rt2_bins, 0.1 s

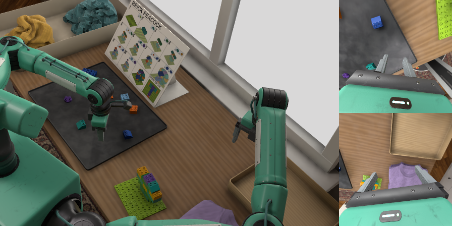R 624 -417 279, -1 0 -100, 0 -100 0, 110. L 480 82 99, 1 0 -100, -85 -53 -1, 43. Camera -204 -578 1225, 60 34 -73, 58 -81 10

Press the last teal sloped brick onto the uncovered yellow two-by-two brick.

0 128 128 128 128 128 128 0 131 143 124 128 128 143 155
